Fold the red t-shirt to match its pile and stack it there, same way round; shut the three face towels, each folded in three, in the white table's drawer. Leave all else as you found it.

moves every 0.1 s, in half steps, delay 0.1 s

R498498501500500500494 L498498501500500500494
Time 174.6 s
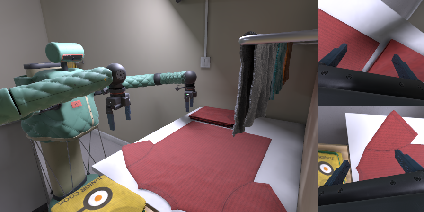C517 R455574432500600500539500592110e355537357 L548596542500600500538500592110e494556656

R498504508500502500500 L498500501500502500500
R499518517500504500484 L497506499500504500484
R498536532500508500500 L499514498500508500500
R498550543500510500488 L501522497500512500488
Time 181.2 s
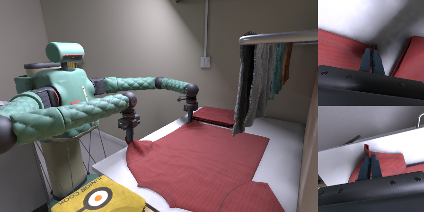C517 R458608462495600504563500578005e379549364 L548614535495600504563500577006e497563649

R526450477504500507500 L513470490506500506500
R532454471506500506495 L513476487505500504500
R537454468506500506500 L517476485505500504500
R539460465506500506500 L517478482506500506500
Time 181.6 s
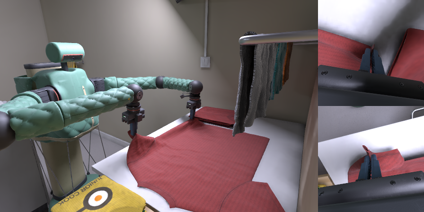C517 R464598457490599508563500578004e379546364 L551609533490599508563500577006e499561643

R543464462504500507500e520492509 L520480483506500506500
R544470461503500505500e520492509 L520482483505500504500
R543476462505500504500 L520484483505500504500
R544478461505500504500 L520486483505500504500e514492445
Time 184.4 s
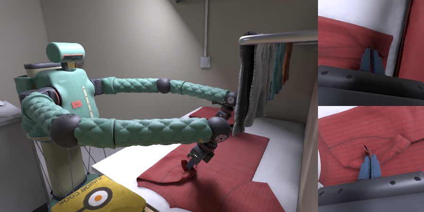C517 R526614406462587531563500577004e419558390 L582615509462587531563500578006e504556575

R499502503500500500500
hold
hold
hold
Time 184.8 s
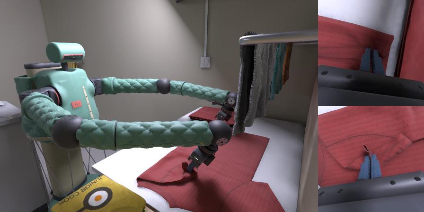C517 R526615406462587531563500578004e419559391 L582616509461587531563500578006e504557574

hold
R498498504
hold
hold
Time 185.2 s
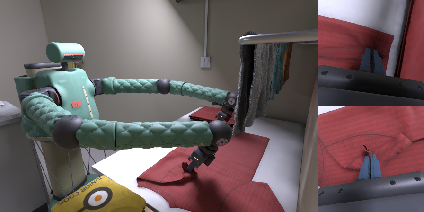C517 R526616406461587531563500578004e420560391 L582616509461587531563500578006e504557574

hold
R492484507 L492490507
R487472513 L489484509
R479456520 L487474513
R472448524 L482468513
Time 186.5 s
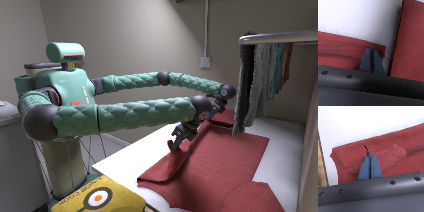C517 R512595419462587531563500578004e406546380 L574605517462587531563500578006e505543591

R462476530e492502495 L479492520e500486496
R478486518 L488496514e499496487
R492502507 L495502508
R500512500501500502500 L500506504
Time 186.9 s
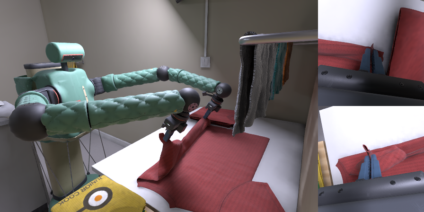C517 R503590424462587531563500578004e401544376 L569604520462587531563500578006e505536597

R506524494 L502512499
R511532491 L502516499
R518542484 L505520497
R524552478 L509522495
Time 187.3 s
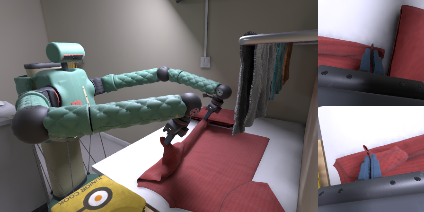C517 R505595423461586532563500577004e402547377 L570607520461587531563500578006e505538596

R535566469e545534531 L513530490
R542574465 L515534486e501540432
R540566466 L515530486e499540433
R535552472 L513516490e499534440
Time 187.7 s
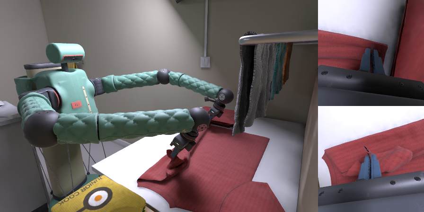C517 R512609417461586532563500578004e408552381 L573614518461587531563500578006e505543591

R518526484 L505512497
R504506495
hold
hold
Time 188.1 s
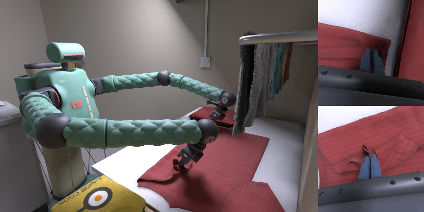C517 R517616413461586532563500578004e412555384 L575617516461587531563500578006e505544587

R492484510 L495492503
R483468518 L491486505
R472446527 L487476510
R461434533 L482472513
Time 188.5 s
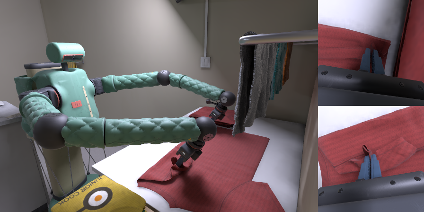C517 R516614415461587531563500578004e410554383 L575615517461587531563500578006e505543588

R458434539 L479470512
R457442538 L481472511
R458450539 L484476512
R456458539 L482482513
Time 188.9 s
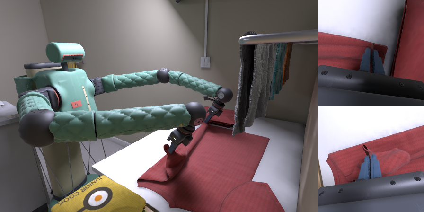C517 R507601422461587531563500578004e404549378 L571610519462587531563500578006e505540594

R454472540500500500500e486492492 L482486513e500500496
R452480541498500497500 L482488513499500498500
R452488541493500492500 L482490513495500496500
R450494542490500487500 L482494516492500491500
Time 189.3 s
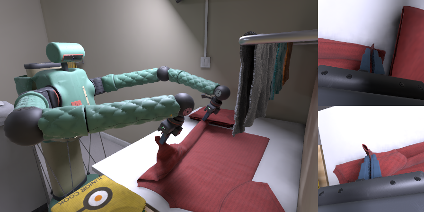C517 R498595429462587530563500578004e397546374 L568607521462587531563500578006e505537599

R450498542489500486500 L483496515490500487500
R449498543488500484500e476496487 L482494513490500487500
R446500542486500485500e477492488 L482494513489500490500
R446502542486500485500e477494488 L483496515489500490500
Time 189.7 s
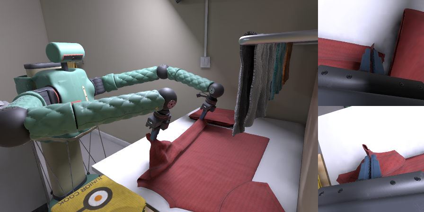C517 R488595438472593523563500578004e389544369 L564607524469592526563500577006e504534610

R446504542488500484500e478494490 L483498515490500487500
R446504542488500484500 L483498515490500487500
R452504536490500487500 L484496512492500491500
R465504528493500492500 L488494507494500494500
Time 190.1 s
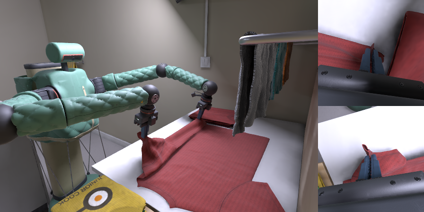C517 R476597446483598514563500578004e382541366 L561607526477596519563500577006e502533620

R482502513
R493500504499500498500 L497498502497500499500
hold
hold
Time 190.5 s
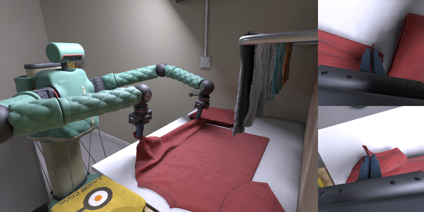C517 R472598450487599511563500578004e380541365 L560607527480597516563500577006e502532624

hold
hold
hold
L499498503
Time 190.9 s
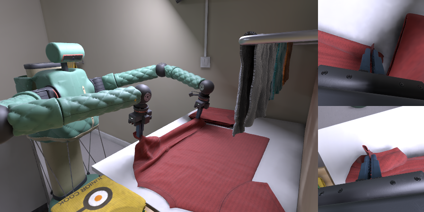C517 R472597450487599511563500578004e380541365 L559606527480597516563500577006e501532624

hold
hold
hold
R486500511496500498500 L487500510496500493500
R471504522493500492500 L476506519491500489500e495504534
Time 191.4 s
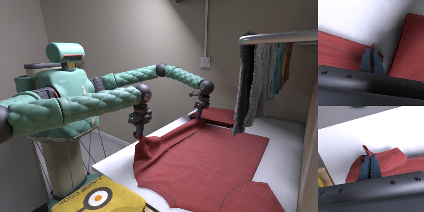C517 R472597450487599511563500578004e380541365 L560607528480597516563500577006e501533625

R464504529492500491500 L469508526490500487500e490502546
R466504525493500492500 L471506525491500489500
R480504514497500495500 L483504515493500492500
R493500504499500498500
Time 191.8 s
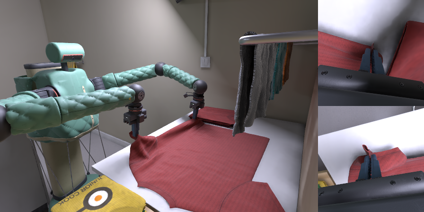C517 R465599454492600506563500578004e378540364 L554608532488599510563500577006e499532636

L499500498
L497498499
hold
hold
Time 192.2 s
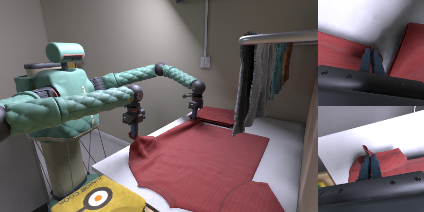C517 R465599455493600505563500578004e378541364 L554609532489599508563500577006e498532637

R496496500
R496496500 L498496501
hold
hold
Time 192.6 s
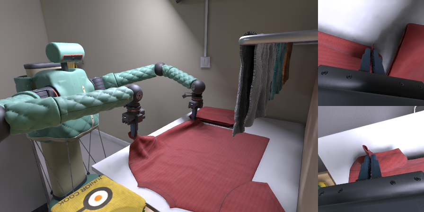C517 R465599455493600505563500578004e378540364 L554609532489599508563500577006e498532638

hold
R508492493501500502500 L502494496501500502500
R518486484505500504500 L508490493505500504500
R531482474508500509500 L513488487506500506500
R539480467509500511500e525504511 L518488484507500508500
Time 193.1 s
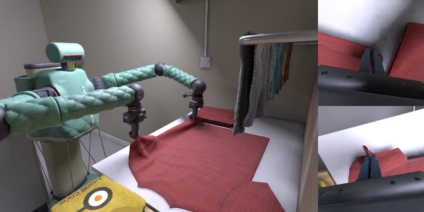C517 R467598453492599507563500578004e378541364 L555608532488599510563500577006e499532635

R544480464509500511500e529500513 L521488485507498508500
R545482463509500511500 L520490483507500508500
R545488463509500511500 L520492486507500508500
R544492461509500511500 L518496484508500509500
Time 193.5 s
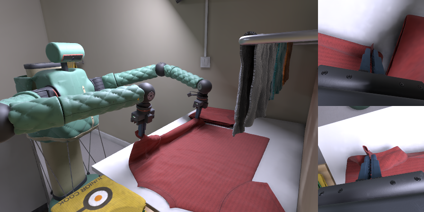C517 R476595446483598513563500578004e382540366 L559607529482597514563500578006e501532627

R544496461509500511500 L520496486508500509500
R546500460508500509500 L518498484508500509500
R546502460507500508500e540512520 L520498486510500508500e509514427
R543500462507500508500e543510521 L520500486509500506500e508516425
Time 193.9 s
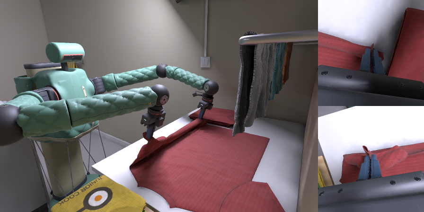C517 R486594438475595520563500578004e387543368 L564606525475595519563501578006e503534617

R543502462507500508500e545514524 L518500487507500508500e508518428
R543510462507500508500e548520525 L516504488507500508500e508528428
R545518463505500509500 L516504488507500508500
R544524464504500507500 L514508489507500508500
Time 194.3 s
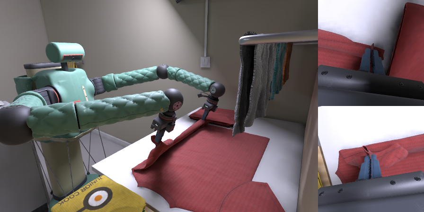C517 R496595430469592525563500578004e393544371 L568607522470592525563500578006e504535606

R541526468506500506500 L514510492507500508500
R537530468506500506500 L511512491506500506500
R535536469504500507500 L509512492505500504500
R533536473502500503500 L509512492504502502500
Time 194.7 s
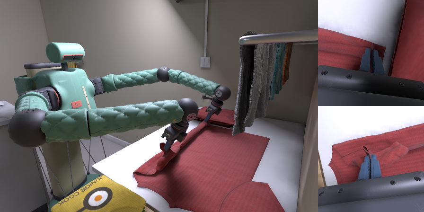C517 R505602422464589529563500578004e401549376 L571610520464589529563500578006e505539597

R531542474501500502500e547528532 L509516495502500503500
R529544475501500502500e544528534 L508518493502500503500
R524538481501500502500e543528532 L505516497
R516532488e535532528 L502516499503500501500
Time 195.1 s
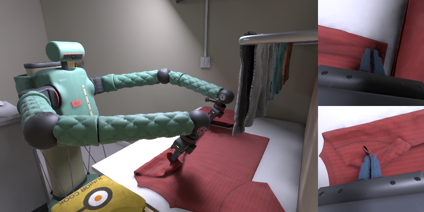C517 R512611416462587531563500578004e407553380 L574613518462587531563500578006e505542590

R508510493500500500500e527518521 L503500501
Re522514517 L498500501500500500500
hold
hold
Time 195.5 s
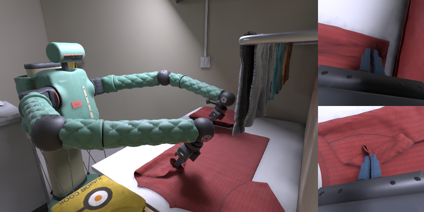C517 R515615414461587531563500578004e409555382 L575616517461587531563500578006e505544588

hold
hold
R499498503
R501498502
